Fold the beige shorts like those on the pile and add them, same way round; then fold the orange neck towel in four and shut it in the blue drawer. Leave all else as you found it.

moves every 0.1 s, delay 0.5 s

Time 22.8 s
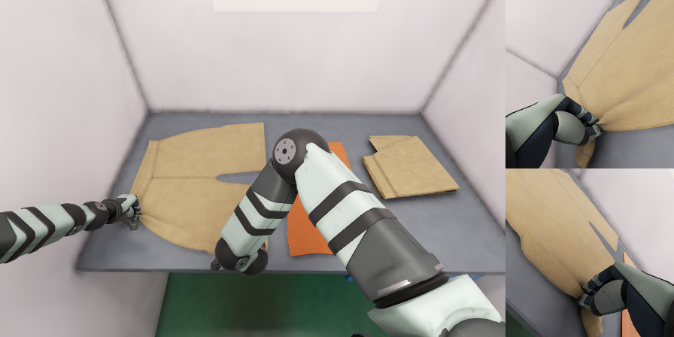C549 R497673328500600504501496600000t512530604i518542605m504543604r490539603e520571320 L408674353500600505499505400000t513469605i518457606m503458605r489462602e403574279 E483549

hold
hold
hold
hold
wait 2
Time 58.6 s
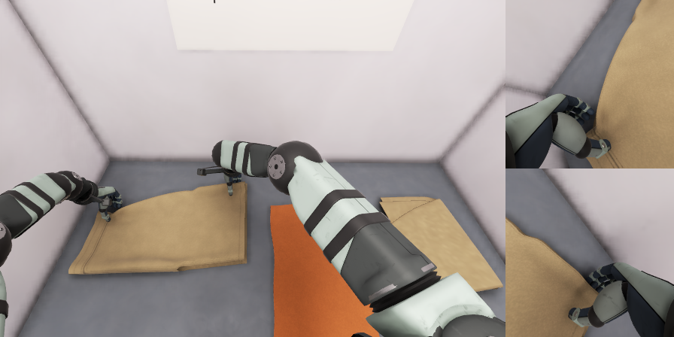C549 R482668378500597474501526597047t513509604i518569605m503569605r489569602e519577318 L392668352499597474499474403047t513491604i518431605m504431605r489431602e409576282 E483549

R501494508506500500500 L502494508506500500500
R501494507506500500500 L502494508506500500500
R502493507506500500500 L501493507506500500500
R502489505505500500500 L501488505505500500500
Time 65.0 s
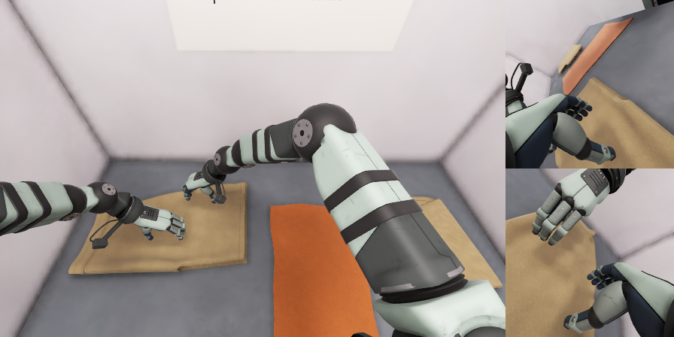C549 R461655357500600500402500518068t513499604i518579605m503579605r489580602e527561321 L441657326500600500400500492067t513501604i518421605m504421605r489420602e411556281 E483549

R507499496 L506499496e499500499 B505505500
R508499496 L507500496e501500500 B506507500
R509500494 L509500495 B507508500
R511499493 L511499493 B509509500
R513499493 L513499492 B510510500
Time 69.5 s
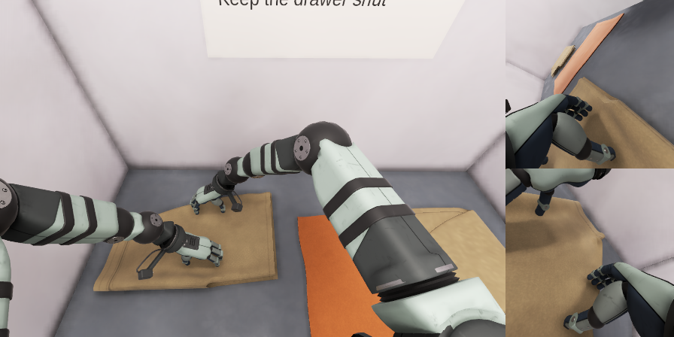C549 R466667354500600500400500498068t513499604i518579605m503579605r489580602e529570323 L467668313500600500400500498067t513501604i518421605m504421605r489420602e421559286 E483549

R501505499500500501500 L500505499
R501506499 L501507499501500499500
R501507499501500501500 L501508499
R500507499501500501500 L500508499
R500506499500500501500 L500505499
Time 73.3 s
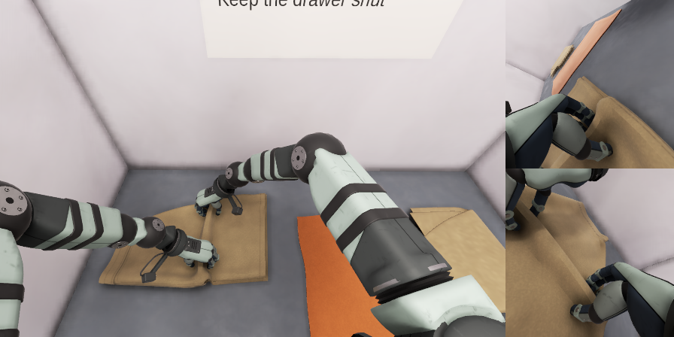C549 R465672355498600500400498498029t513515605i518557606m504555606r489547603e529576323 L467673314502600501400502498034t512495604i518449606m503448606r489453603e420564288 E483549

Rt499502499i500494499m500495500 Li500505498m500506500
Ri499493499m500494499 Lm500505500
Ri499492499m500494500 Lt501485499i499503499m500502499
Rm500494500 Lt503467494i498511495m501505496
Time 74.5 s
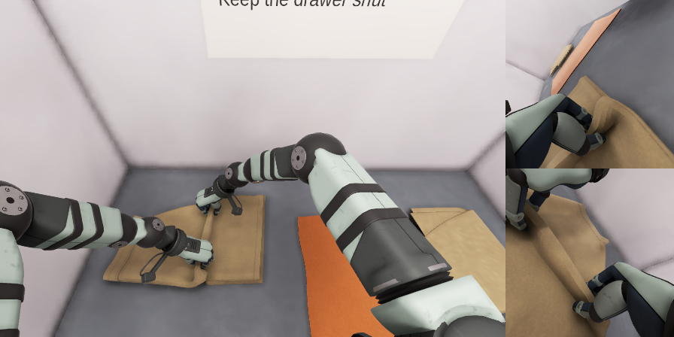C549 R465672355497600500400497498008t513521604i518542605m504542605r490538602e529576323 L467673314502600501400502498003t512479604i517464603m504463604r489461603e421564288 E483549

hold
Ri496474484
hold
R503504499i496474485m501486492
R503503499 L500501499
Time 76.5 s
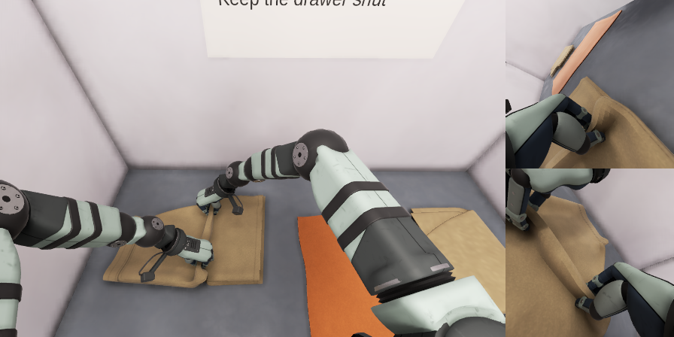C549 R466671354498600500400498498002t513526604i518541605m504540606r489540603e529574323 L467672313502600500400502498002t512478604i517463604m504463604r489461603e421563287 E483549

R500477499 L500477499
R500475499 L500476498
R500475499 L500476498
R500475499 L501476499
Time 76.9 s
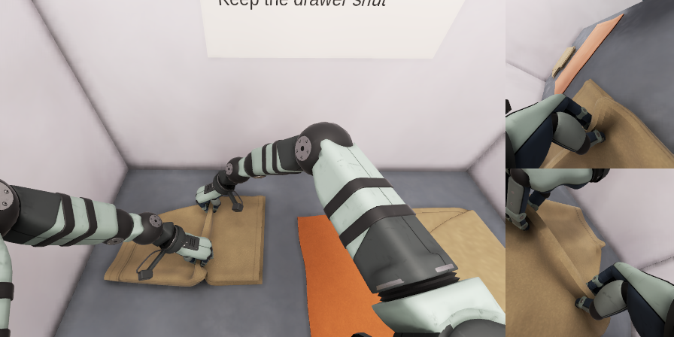C549 R466666354498600500400498498002t513526604i518541605m504540606r489540603e530571323 L467667313502600500400502498002t512478604i517463604m504463604r489461603e420560287 E483549

R501479499 L501479499m501512493
R501488499
L500496498
hold
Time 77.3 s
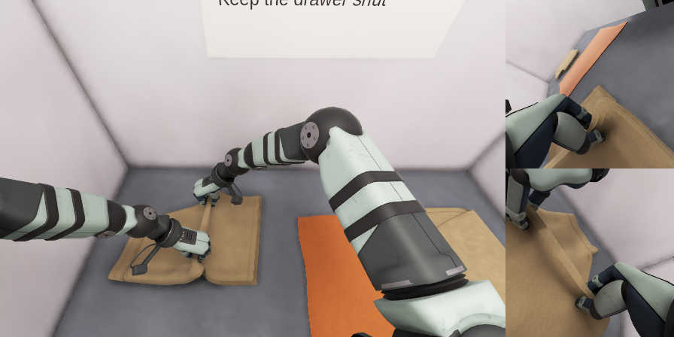C549 R466657354498600500400498498002t513526604i518541605m504540606r489540603e531563322 L467658313502600500400502498002t512478604i517463604m504463604r489461603e420552284 E483549

hold
hold
hold
R501494499 L501495499
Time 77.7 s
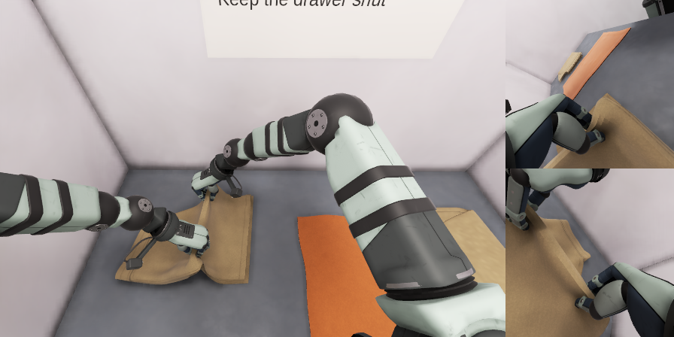C549 R466651354498600500400498498002t513526604i518541605m504540606r489540603e532557321 L467652313502600500400502498002t512478604i517463604m504462605r489461603e420546282 E483549

R500488499 L501489499
R500482499 L500483499e497490494
R501478498 L500478498500500501500e497487491
R501473499 L500474498
R500471498 L501472498
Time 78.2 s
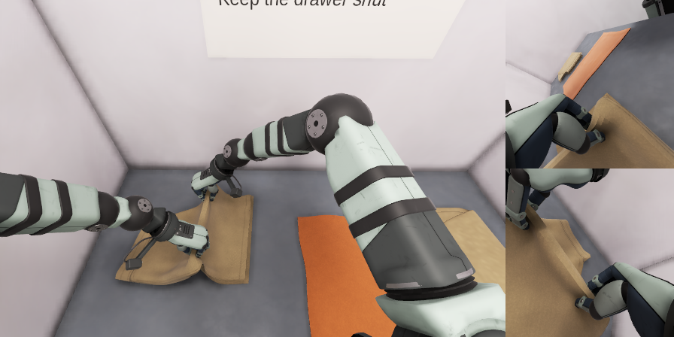C549 R466651354498600500400498498002t513526604i518541605m504540606r489540603e532557321 L467652313502600500400502498002t512478604i517463604m504462605r489461603e420546281 E483549

R500470499 L501470498
R501471499 L501470498
R501471499500500499500 L500470499
R500470499 L500471499500500501500
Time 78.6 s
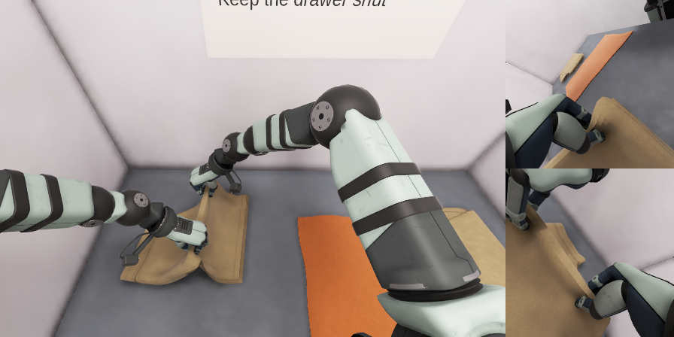C549 R466644354498600500400498498002t513526604i518541605m504540606r489540603e533552320 L467645313502600500400502498002t512478604i517463604m504462605r489461603e419541279 E483549

R500470499 L500471498
R500470499 L501470498
R501470499e506489496 L501470498
R501470499e506490496 L500471498
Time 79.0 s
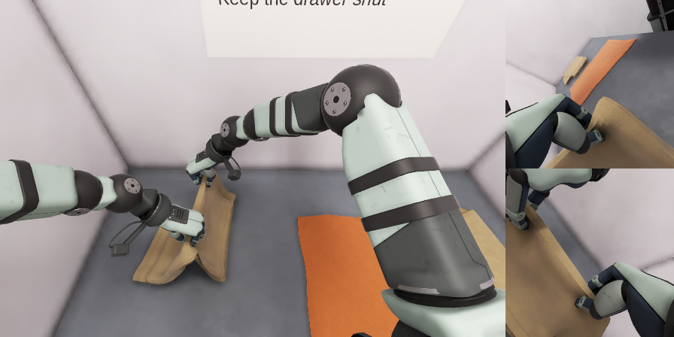C549 R466632354498600500400498498002t513526604i518541605m504540606r489540603e535544317 L467633313501600500400501498002t512478604i517463604m504462605r489461603e419533273 E483549

R501470499e504490495 L500471499
R500471499500500499500e502491494 L501471499
R500473499 L500473499500500501500
R500478499 L500478498
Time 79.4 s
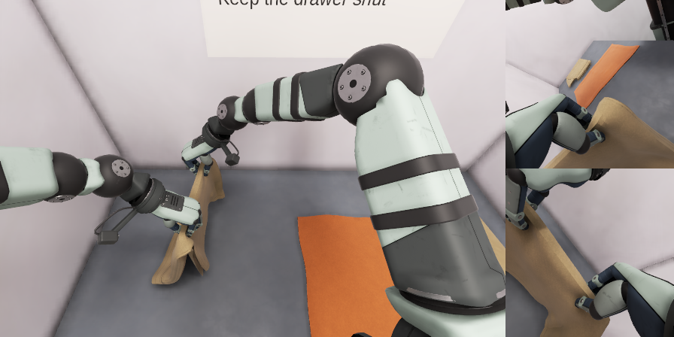C549 R466620354499600500400499498002t513526604i518541605m504540606r489540603e536537314 L467621313501600500400501498002t512478604i517463604m504462605r489461603e419526267 E483549

R500483499 L500484498
R501489499 L501489499
R501494500 L500495499
hold
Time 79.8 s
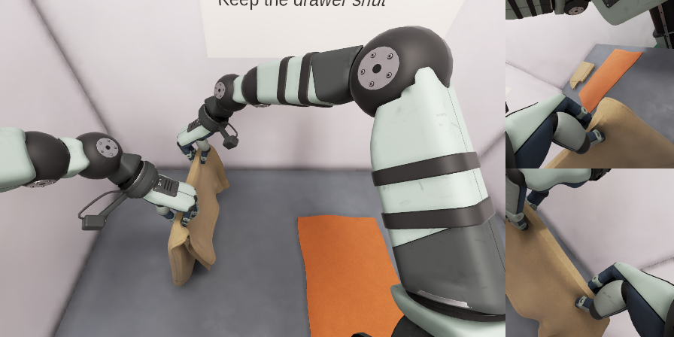C549 R466608354499600500400499498002t513526604i518541605m504540606r489540603e539532311 L467609313501600500400501498002t512478604i517463604m504462605r489461603e419521261 E483549

hold
L501499498
R501499498
hold
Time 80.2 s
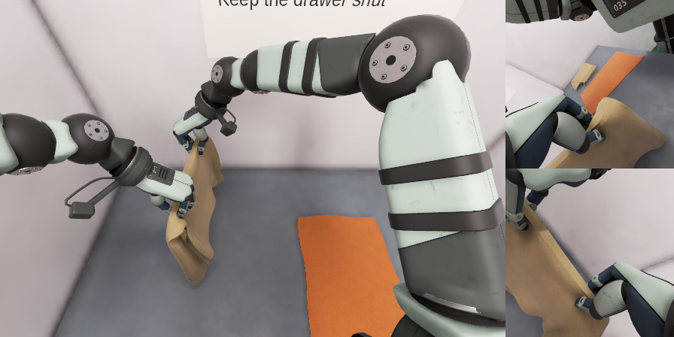C549 R466601354500600500400500498002t513526604i518541605m504540606r489540603e540530310 L467602313500600500400500498002t512477604i517463604m504462605r489461603e419518257 E483549

hold
hold
hold
hold
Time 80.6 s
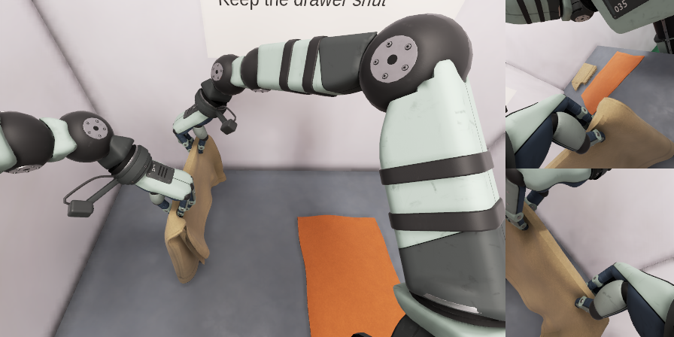C549 R466601354500600500400500498002t513526604i518541605m504540606r489540603e540529309 L467602313500600500400500498002t512477604i517463604m504462605r489461603e419518257 E483549

hold
hold
hold
hold
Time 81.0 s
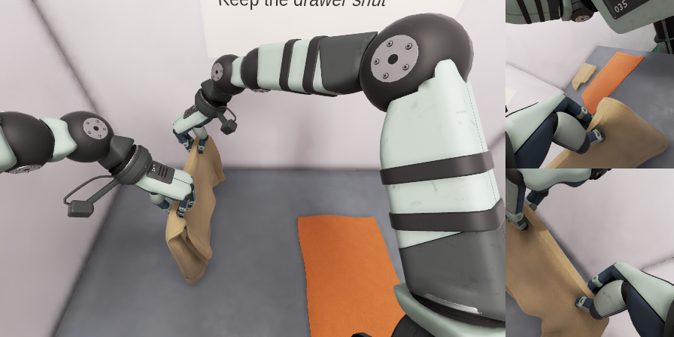C549 R466601354500600500400500498002t513526604i518541605m504540606r489540603e540529309 L467602313500600500400500498002t512477604i517463604m504462605r489461603e419518257 E483549

hold
hold
hold
hold
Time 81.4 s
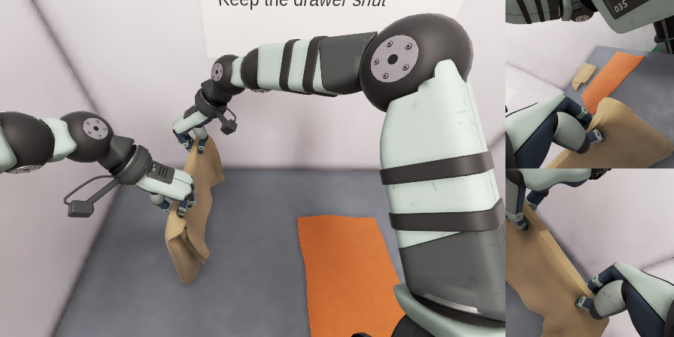C549 R466601354500600500400500498002t513526604i518541605m504540606r489540603e540529309 L467602313500600500400500498002t512477604i517463604m504462605r489461603e419518257 E483549

hold
hold
hold
hold
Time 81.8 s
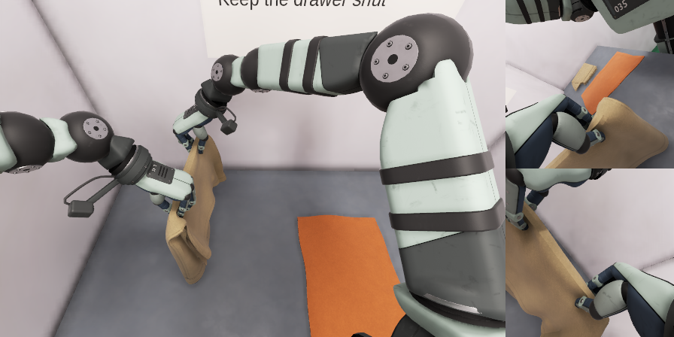C549 R466601354500600500400500498002t513526604i518541605m504540606r489540603e540529309 L467602313500600500400500498002t512478604i517463604m504462605r489461603e419518257 E483549

hold
hold
hold
hold
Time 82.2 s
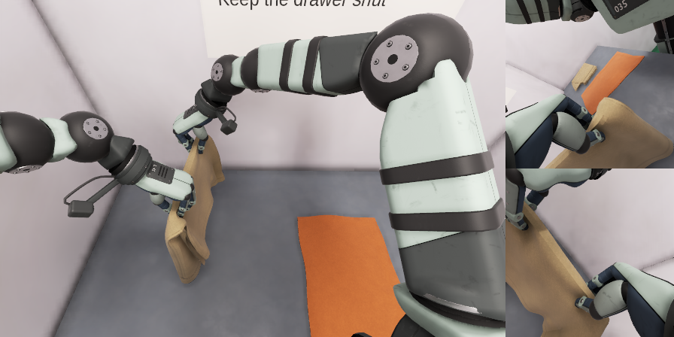C549 R466601354500600500400500498002t513526604i518541605m504540606r489540603e540529309 L467602313500600500400500498002t512478604i517463604m504462605r489461603e419518257 E483549

hold
hold
hold
hold
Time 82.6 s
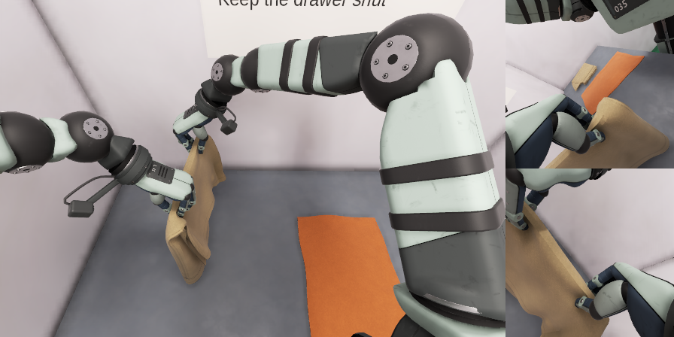C549 R466601354500600500400500498002t513526604i518541605m504540606r489540603e540529309 L467602313500600500400500498002t512478604i517463604m504462605r489461603e419518257 E483549

hold
hold
hold
B500498499
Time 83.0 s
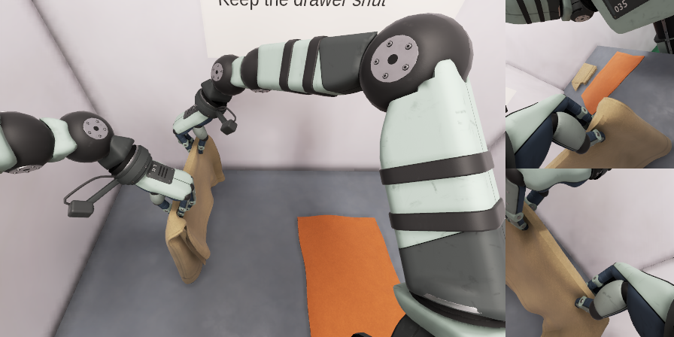C549 R466601354500600500400500498002t513526604i518541605m504540606r489540603e540529309 L467602313500600500400500498002t512478604i517463604m504462605r489461603e419518257 E483549

B498492497
B496483494
B493474491
B491466488
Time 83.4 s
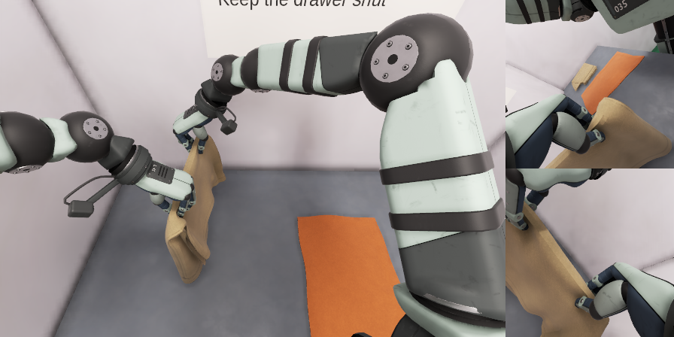C549 R466601354500600500400500498002t513526604i518541605m504540606r489540603e540529309 L467602313500600500400500498002t512478604i517463604m504462605r489461603e419518257 E483549

B489458485
B488451482
B486445480
B485441478
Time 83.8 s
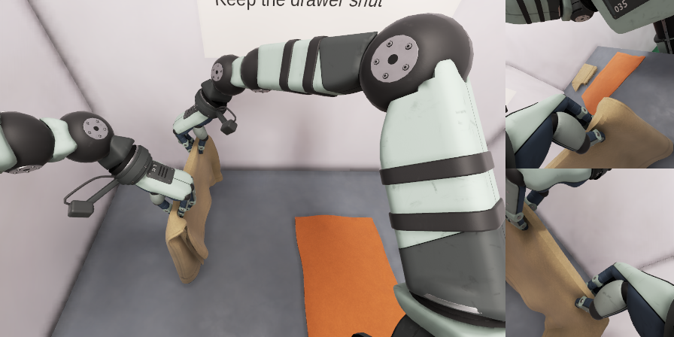C549 R466601354501600500400501498002t513526604i518541605m504540606r489540603e542529309 L467602313501600500400501498002t512478604i517463604m504462605r489461603e421518257 E483549

B484437477
B483434476
B482432476
B482432475
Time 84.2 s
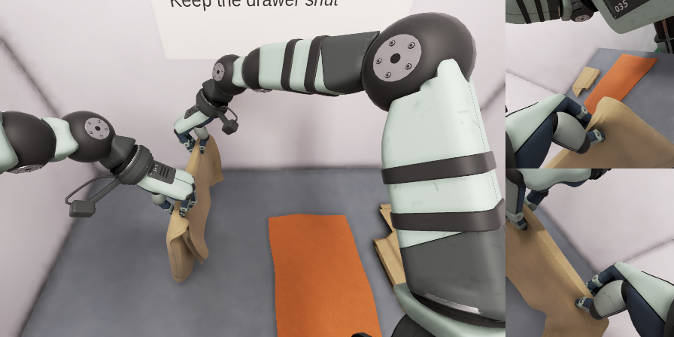C549 R466601354500600500400500498002t513526604i518541605m504540606r489540603e541529309 L467602313500600500400500498002t512478604i517463604m504462605r489461603e420518257 E483549

B482433476
B483435476
Li496523485 B484439478
B486444479
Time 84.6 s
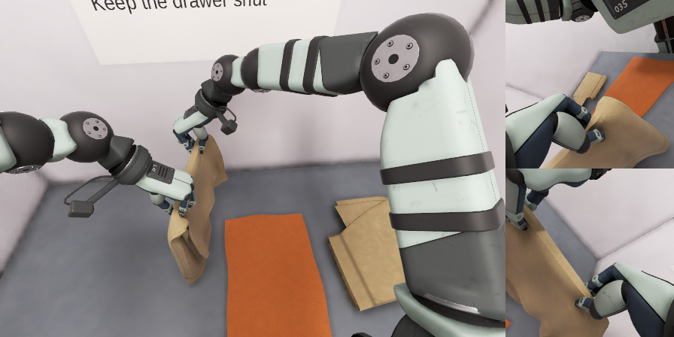C549 R466601354500600500400500498002t513526604i518541605m504540606r489540603e541529309 L467602313500600500400500498002t512477604i517462604m504462605r489461603e419518257 E483549

B487449482
B489455484
B490463487
B493471489
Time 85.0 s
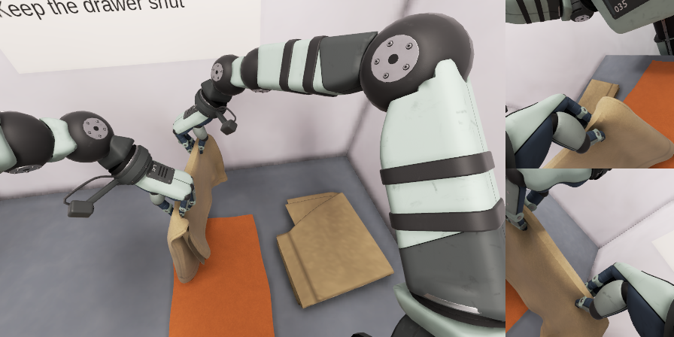C549 R466601354500600500400500498002t513526604i518542605m504540606r489540603e539529309 L467602313500600500400500498002t513477604i518462604m504462606r489461603e418518257 E483549

B495480492
B497489496
hold
hold
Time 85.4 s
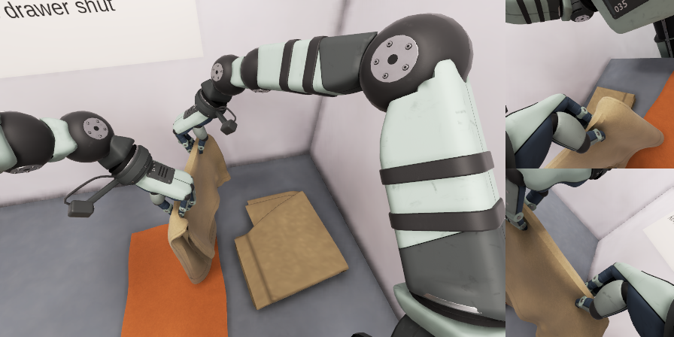C549 R465601354500600500400500498002t513526604i518542605m504540606r489540603e539529309 L467602313500600500400500498002t513477604i518462604m504462606r489461603e418518257 E483549

hold
hold
hold
hold
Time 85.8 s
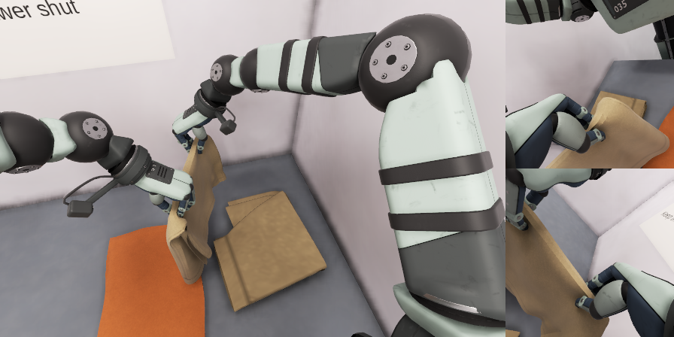C549 R465601354500600500400500498002t513526604i518542605m504540606r489540603e538529309 L466602313500600500400500498002t513477604i518462604m504462606r489461603e417518257 E483549

hold
hold
hold
R500499499
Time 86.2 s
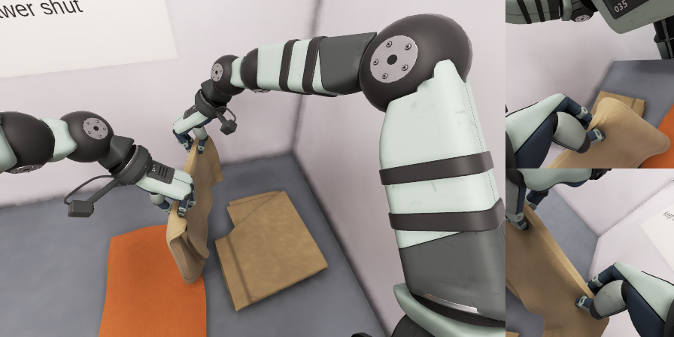C549 R466601354500600500400500498002t512526604i518542605m504540606r489540603e540529309 L467602313500600500400500498002t513477604i518462604m504462606r489461603e420518257 E483549

hold
hold
hold
hold
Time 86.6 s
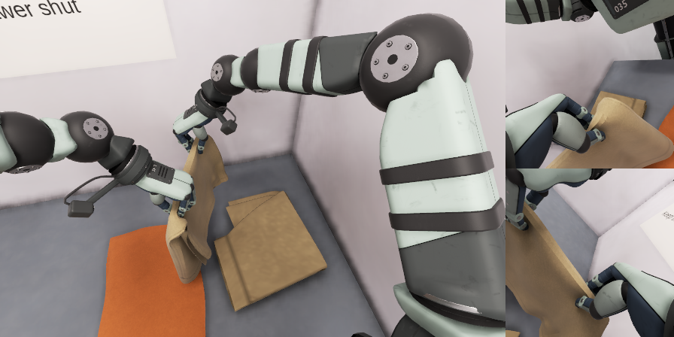C549 R466601354500600500400500498002t513526604i518542605m504540606r489540603e540529309 L467602313500600500400500498002t513477604i518462604m504462606r489461603e419518257 E483549

hold
hold
hold
hold
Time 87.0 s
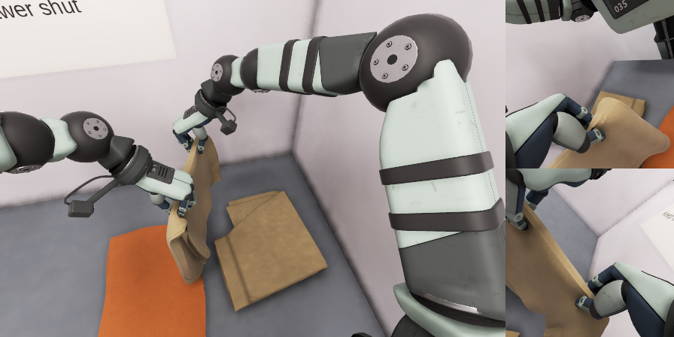C549 R466601354500600500400500498002t512526604i518542605m504540606r489540603e540529309 L467602313500600500400500498002t513477604i518462604m504462606r489461603e419518257 E483549

hold
hold
hold
hold
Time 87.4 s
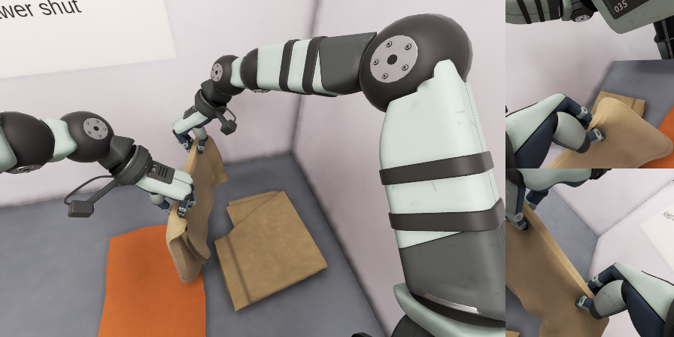C549 R466601354500600500400500498002t513526604i518542605m504540606r489540603e540529309 L467602313500600500400500498002t513477604i518462604m504462606r489461603e419518257 E483549

hold
hold
hold
hold
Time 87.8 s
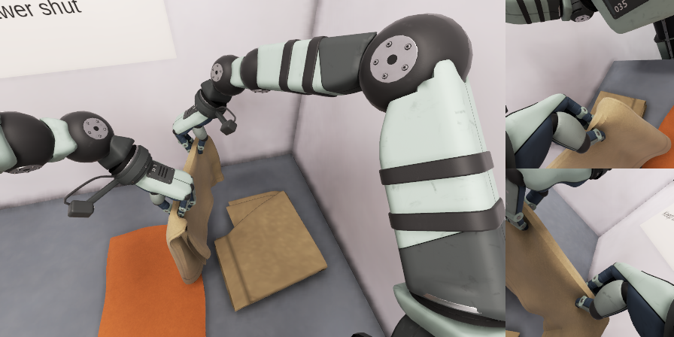C549 R466601354500600500400500498002t513526604i518541605m504540606r489540603e540529309 L467602313500600500400500498002t513477604i518462604m504462606r489461603e419518257 E483549

hold
hold
hold
hold
